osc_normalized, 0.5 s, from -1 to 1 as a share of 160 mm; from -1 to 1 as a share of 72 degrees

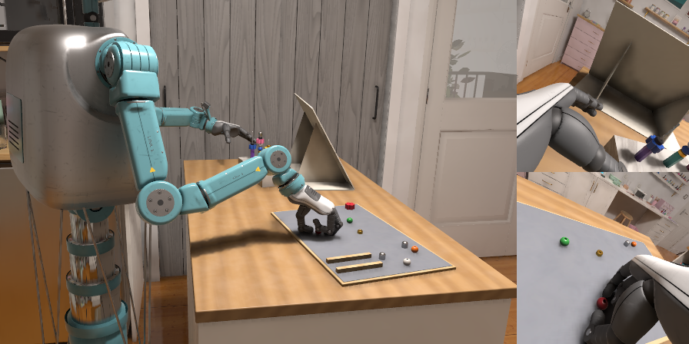R 407 -474 4, 14 9 -98, 55 -83 0, 14, tips 17 27 106, 17 67 108, 7 44 74. L 635 193 95, -8 -92 -37, -99 4 12, 96, tips 15 12 123, 21 -106 124, 4 -106 125. Base. Camera -360 -1256 463, 57 77 -27, 81 -59 2

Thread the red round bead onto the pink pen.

[0.000, 0.000, 0.000, 0.000, 0.000, 0.000, 0.93, 0.006, 0.022, 0.000, 0.010, -0.051, 0.001, 0.000, 0.000, 0.000, 0.000, 0.000, 0.000, 0.000, 0.000, 0.000, -1.00, 0.000, 0.000, 0.000, 0.000, 0.000, 0.000, 0.000, 0.000, 0.000, 0.000, 0.000, 0.000]
